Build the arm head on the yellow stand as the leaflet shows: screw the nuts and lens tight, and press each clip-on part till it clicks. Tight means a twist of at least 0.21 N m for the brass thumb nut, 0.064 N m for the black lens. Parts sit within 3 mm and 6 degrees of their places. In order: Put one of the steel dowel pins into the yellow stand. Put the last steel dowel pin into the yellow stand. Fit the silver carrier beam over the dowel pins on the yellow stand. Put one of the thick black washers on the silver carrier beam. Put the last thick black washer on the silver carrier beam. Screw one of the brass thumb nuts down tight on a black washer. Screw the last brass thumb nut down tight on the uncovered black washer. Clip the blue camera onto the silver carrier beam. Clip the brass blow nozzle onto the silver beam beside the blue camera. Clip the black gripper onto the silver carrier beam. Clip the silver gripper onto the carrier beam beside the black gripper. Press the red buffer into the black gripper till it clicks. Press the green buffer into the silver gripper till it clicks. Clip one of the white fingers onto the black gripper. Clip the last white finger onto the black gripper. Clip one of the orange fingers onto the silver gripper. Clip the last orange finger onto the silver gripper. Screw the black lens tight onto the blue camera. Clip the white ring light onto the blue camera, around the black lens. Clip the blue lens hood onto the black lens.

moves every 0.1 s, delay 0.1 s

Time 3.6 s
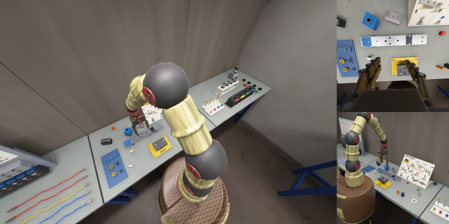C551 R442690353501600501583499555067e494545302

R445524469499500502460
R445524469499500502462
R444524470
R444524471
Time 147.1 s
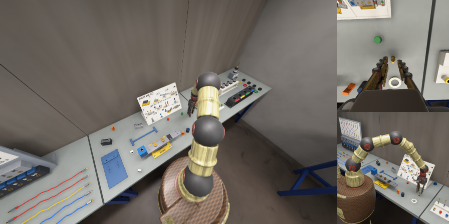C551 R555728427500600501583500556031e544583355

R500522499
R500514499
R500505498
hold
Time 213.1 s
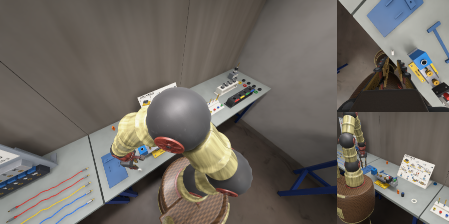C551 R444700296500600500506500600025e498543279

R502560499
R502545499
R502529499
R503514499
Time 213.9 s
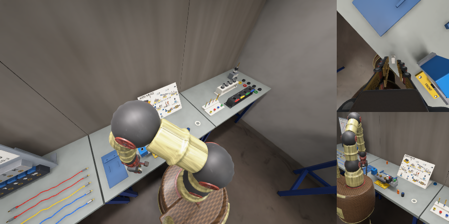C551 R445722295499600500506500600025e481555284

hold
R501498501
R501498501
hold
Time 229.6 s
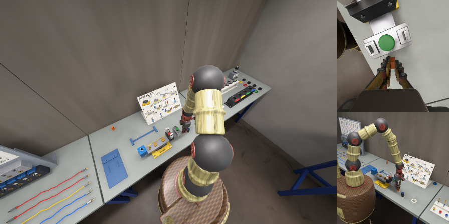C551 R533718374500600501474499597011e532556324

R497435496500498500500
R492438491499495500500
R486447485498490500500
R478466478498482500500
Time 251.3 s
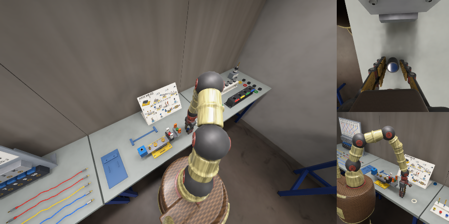C551 R545736384500600501444499583037e540572340

hold
hold
hold
hold
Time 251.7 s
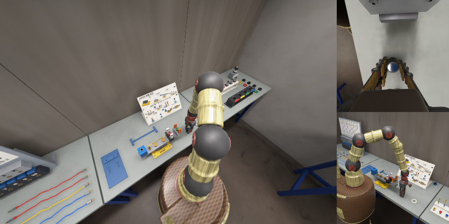C551 R545736384500600501444499583032e539572340

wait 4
R499497498
hold
hold
hold
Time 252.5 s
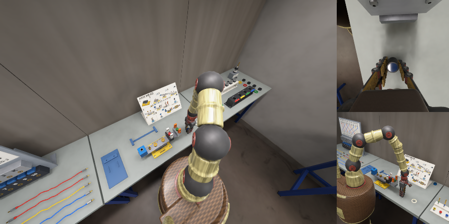C551 R544736383500600501444499583032e539572340

R500489499
R500478499
R500465499
R499457498
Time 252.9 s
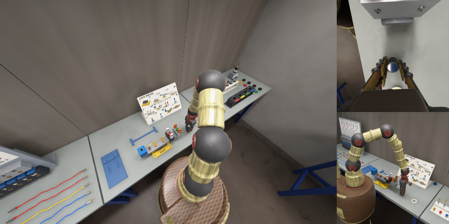C551 R544731383500600501444499583032e539569337

R499445499
R499437498
R494433495499499500500
R487436490499498500500
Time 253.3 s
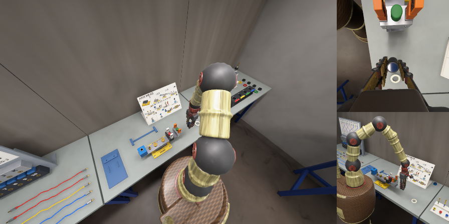C551 R544707383500600502444498583032e537555324

R473447483499494500500
R460459475499491500500
R449475468499487500500
R444486465499484501500
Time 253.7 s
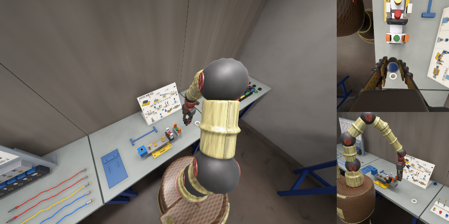C551 R528686374501600502434499575032e529541301

R442494463498481502500
R442497463498479502500
R443499463499478502500
R443500463499478502500
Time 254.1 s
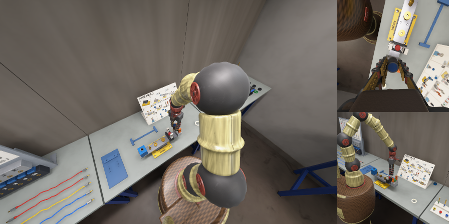C551 R504685359501600501416500553032e523538291

R442500462499477502500
R442500462499477502500
R443499463499478502500
R443499464499479502500
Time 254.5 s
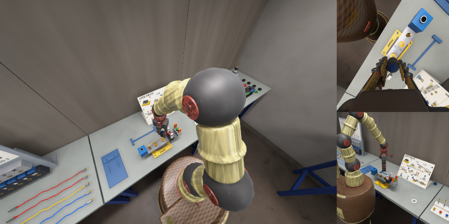C551 R483685345501600501404500528032e520538287

R443501464498481502500
R444504464498483502500
R449510467499486502500
R457516471499489502500
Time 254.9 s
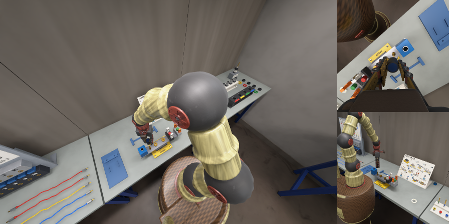C551 R457688329500600501400500500032e509539285

R472519481
R487518491499497502500
R498511497
hold
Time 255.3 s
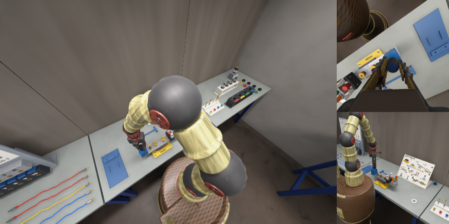C551 R450695324499600500400499493032e503542288

R501498499500500500500
hold
R500499500
hold
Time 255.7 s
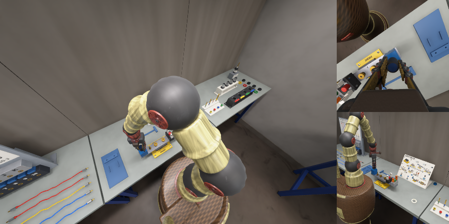C551 R449695324499600500400499493032e502543288

hold
R503499500
R503499501
hold
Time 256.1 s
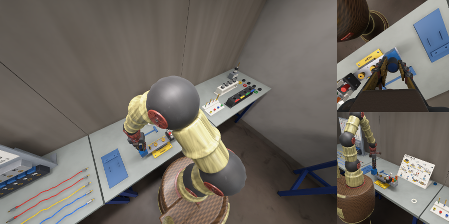C551 R450695324499600500400499493032e502543288

R502498500
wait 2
R501499500
R501501500
R502503500
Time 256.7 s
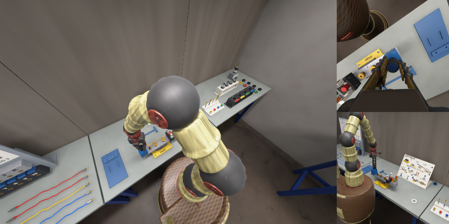C551 R450695324499600500400499493032e501543289

R502503499
R502502499
R501502499
R501503500
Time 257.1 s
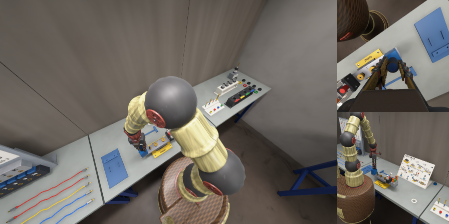C551 R450697324499600500400499493032e500544289

R502503500
R502502500
hold
hold
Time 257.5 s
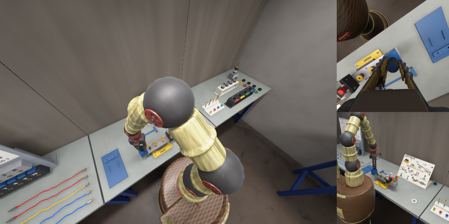C551 R450699324499600500400499493032e500544290

R502500500500512500500
R502500500500526500500
R502500499500541500500
R502500499499551500500
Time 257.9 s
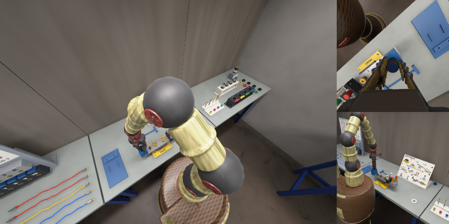C551 R450699325499600500401499511032e500544290

R502500499499557500500
R502500499500559499500
R502500499500559499500
R502500499499558499500
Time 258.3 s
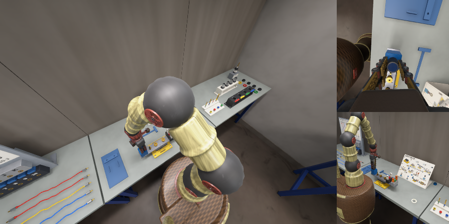C551 R450699324499600500446499584032e499544290

R501500500499558500500
R501500500499559500500
R501500500499559500500
R501500500499559500500
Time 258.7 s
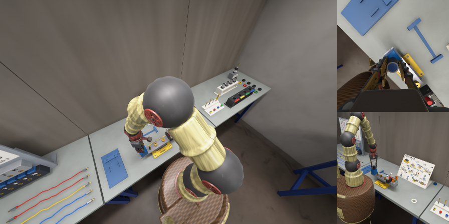C551 R450699324499600500517500599032e499544290

R501500500499559500500
R501500500499559500500
R501500500499558500500
R501500500499558500500
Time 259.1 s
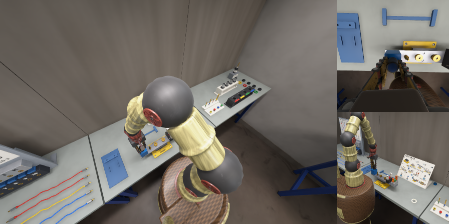C551 R450699324499600500590501543032e499544291

R501500500500559500500
R501500500500559500500
R501500500500559500500
R501500500500559499500
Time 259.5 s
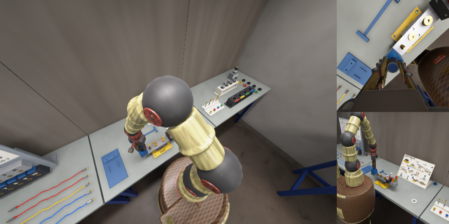C551 R449699324499600499592501460032e499544291

R501500500500559499500
R502500500500558499500
R502500500500558500500
R502500500500557500500
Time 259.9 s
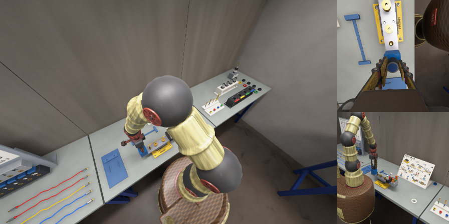C551 R449699324499600500541500409032e499544291

R502500500500547500500
R502501500499535500510
R502501500499522500509
hold
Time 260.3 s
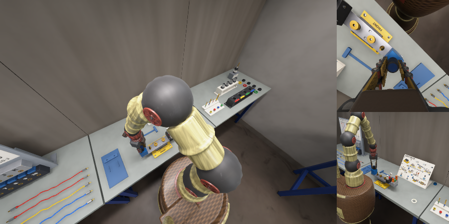C551 R449699325499600499470499405032e499544291

R502501499500493500500
R502501499500478500500
R502501500500462500500
R502499500500450501500
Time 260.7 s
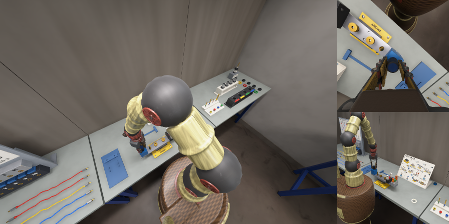C551 R449699324499600499487499401038e498544291

R502498499500444501500
R502498499500443501500
R502498499500444500500
R502498500500444500500
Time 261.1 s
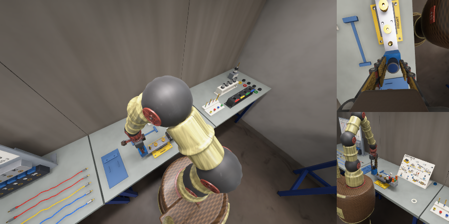C551 R450699324499600499563500422041e499544291

R501498500500444501500
R501499500500443501500
R502499500500443501500
R502498499500444501500
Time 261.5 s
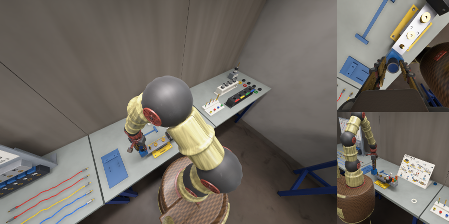C551 R450699324499600499599501483041e499544291

R501498500500444501500
R501498500501444501500
R501499500501444500500
R502499499500443500500
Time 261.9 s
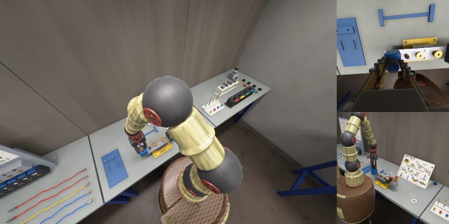C551 R450699324499600499579501561041e499544290

R502499499500443501500
R501498500500444501500
R501498500500444501500
R501499500500443501500
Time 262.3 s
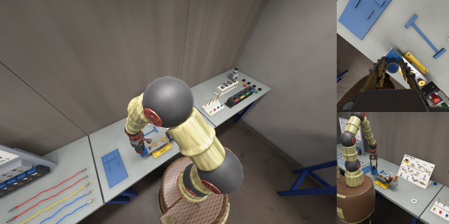C551 R450699324499600499499501600041e499544290

R502499500501443501500
R502498500501444501500
R502498499500444500500
R501498499500444500500
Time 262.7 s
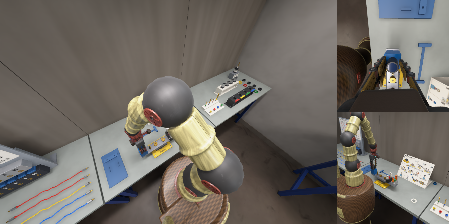C551 R450699324499600499425500567041e499544290

R501499500500444501500
R502499500500443501500
R502499500501443501500
R501498499501446501500
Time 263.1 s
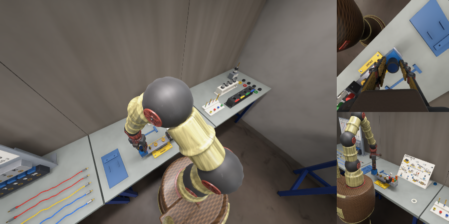C551 R450699324499600499401499490041e499545290

R502498499500455501500
R502498500500467500487
R501499500500482500500
hold
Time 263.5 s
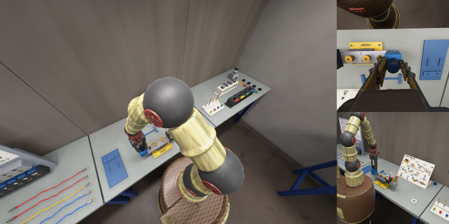C551 R450699324499600500421499439041e499545290

hold
R502498500
hold
hold
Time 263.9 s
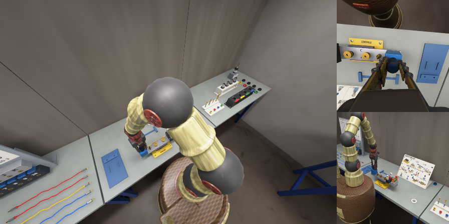C551 R450699324499600499424499435033e499545290

hold
R502498500500500500494
hold
hold
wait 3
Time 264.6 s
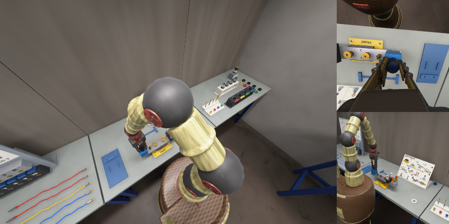C551 R450699324499600499424499435033e500545290

hold
R502498500500512500500
R502498500500527500500
R502498500500543500500
R502498500500554500500
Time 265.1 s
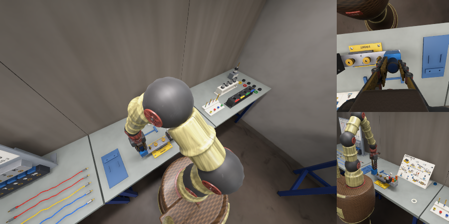C551 R450699324499600499410499456033e500545290

R502498500500559499500
R502498499499561499500
R502498499499561499500
R502498499500560499500
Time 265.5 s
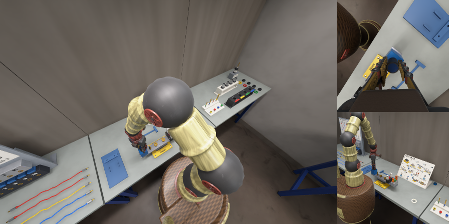C551 R450700324499600499408499540033e500544290

R502498499500560499500
R502498499499560499500
R502498499499561499500
R501498499499561499500
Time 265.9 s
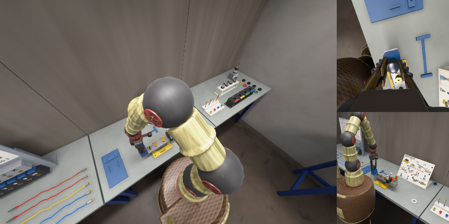C551 R450700324499600500483500599033e499544290

R501498499499560500500
R501498500499560500500
R501498500499561500500
R501498500499561500500
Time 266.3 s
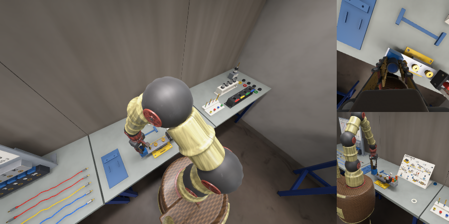C551 R450700324500600500566500576033e499544290

R501498500499560500500
R501498500500560500500
R501498500500560500500
R501498500500560500500
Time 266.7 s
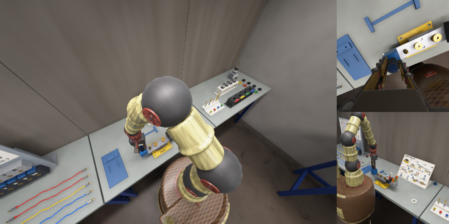C551 R450700324499600499600501508033e499544291

R501498500500560500500
R501498500500560499500
R501498500500561499500
R501499500500561499500
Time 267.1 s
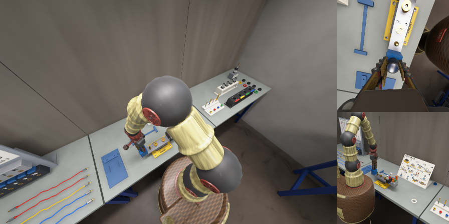C551 R450700324499600499561500421033e499544291

R502499500500560500500
R502499500500558500500
R502499500500548499500
R502499500500535499510
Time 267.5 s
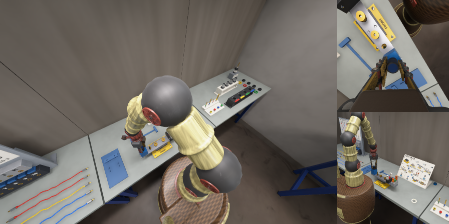C551 R450700324499600499492499400033e499544291

R502498500500522500508
R502498500500510500500
R502499500500493500500
R501499499500477500500
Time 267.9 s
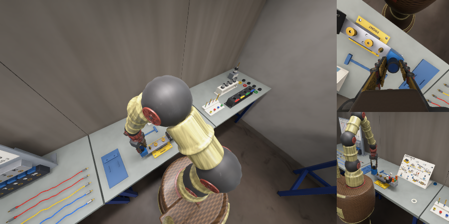C551 R450700324499600499470499405041e498544291

R501499499500461501500
R501498499500450501500
R502498499500445501500
R502498500501444501500
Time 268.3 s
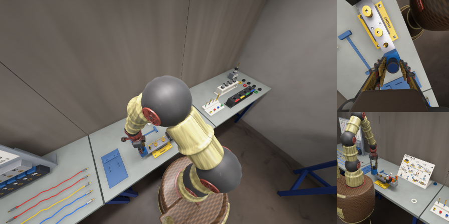C551 R450700324499600499535500406041e499544291

R502499500501444501500
R502499500500443500500
R501498500500443500500
R501498500500444501500
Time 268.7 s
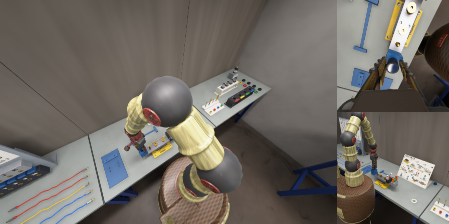C551 R450700324499600499593500463041e499544291

R501498500500444501500
R502499500500444500500
R502499500500443500500
R501499499500443501500
